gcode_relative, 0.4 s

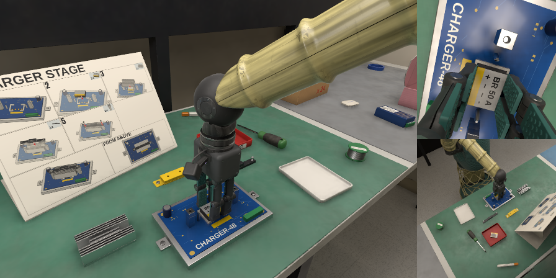R 710 -13 44, 0 1 -100, 97 23 0, 33. Base. Camera 341 163 440, 79 -34 -51, -38 -92 3

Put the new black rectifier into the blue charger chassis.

G91 G1 X-1.1 Y0.6 Z-1.9 A0.1 B-0.1 C0.0 S66.3
